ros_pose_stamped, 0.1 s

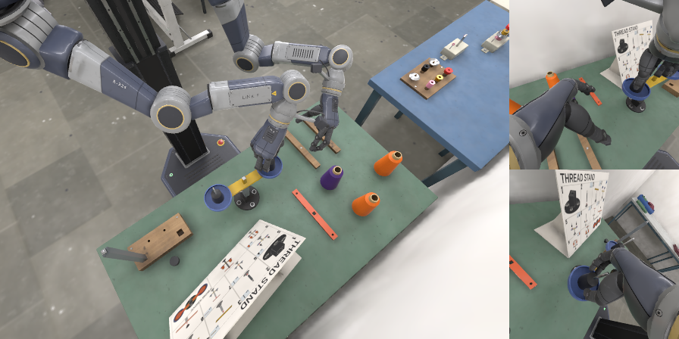R 459 117 211, 0 0 -100, 30 -95 0, 39, tips 15 20 124, 24 73 125, 6 73 125, -10 41 62, -21 39 57. L 454 275 202, -16 -59 -79, -96 26 0, 96, tips 15 11 124, 24 -103 125, 6 -104 125, -10 -40 66, -22 -39 60. Base. Camera 699 -112 900, -33 23 -92, 61 79 -1
right_pose: {position: {x: 0.4595, y: 0.1170, z: 0.2114}, orientation: {x: -0.988, y: -0.154, z: -0.002, w: 0.000}}
right_gripper: {position: 0.0387}
right_thumb: {thumb_x: 0.0149, thumb_y: 0.0197, thumb_z: 0.1242}
right_index: {index_x: 0.0239, index_y: 0.0733, index_z: 0.1253}
right_middle: {middle_x: 0.0058, middle_y: 0.0734, middle_z: 0.1252}
right_ring: {ring_x: -0.0102, ring_y: 0.0409, ring_z: 0.0625}
right_little: {little_x: -0.0212, little_y: 0.0390, little_z: 0.0570}
left_pose: {position: {x: 0.4543, y: 0.2746, z: 0.2023}, orientation: {x: 0.573, y: -0.753, z: 0.197, w: 0.256}}
left_gripper: {position: 0.0960}
left_thumb: {thumb_x: 0.0154, thumb_y: 0.0105, thumb_z: 0.1235}
left_index: {index_x: 0.0241, index_y: -0.1027, index_z: 0.1254}
left_middle: {middle_x: 0.0061, middle_y: -0.1044, middle_z: 0.1253}
left_ring: {ring_x: -0.0100, ring_y: -0.0400, ring_z: 0.0658}
left_little: {little_x: -0.0216, little_y: -0.0393, little_z: 0.0597}
base: {forward: 0.0000, left: 0.0000, turn_left: 0.000}

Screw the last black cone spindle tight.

right_pose: {position: {x: 0.4599, y: 0.1170, z: 0.2096}, orientation: {x: -0.973, y: -0.231, z: 0.003, w: -0.001}}
right_gripper: {position: 0.0388}
right_thumb: {thumb_x: 0.0150, thumb_y: 0.0194, thumb_z: 0.1243}
right_index: {index_x: 0.0239, index_y: 0.0729, index_z: 0.1253}
right_middle: {middle_x: 0.0057, middle_y: 0.0734, middle_z: 0.1252}
right_ring: {ring_x: -0.0105, ring_y: 0.0404, ring_z: 0.0638}
right_little: {little_x: -0.0211, little_y: 0.0391, little_z: 0.0578}
left_pose: {position: {x: 0.4543, y: 0.2745, z: 0.2024}, orientation: {x: 0.573, y: -0.753, z: 0.197, w: 0.256}}
left_thumb: {thumb_x: 0.0154, thumb_y: 0.0100, thumb_z: 0.1240}
left_index: {index_x: 0.0242, index_y: -0.1047, index_z: 0.1252}
left_middle: {middle_x: 0.0060, middle_y: -0.1046, middle_z: 0.1252}
left_little: {little_x: -0.0214, little_y: -0.0393, little_z: 0.0598}
base: {forward: -0.0002, left: -0.0002, turn_left: 0.000}
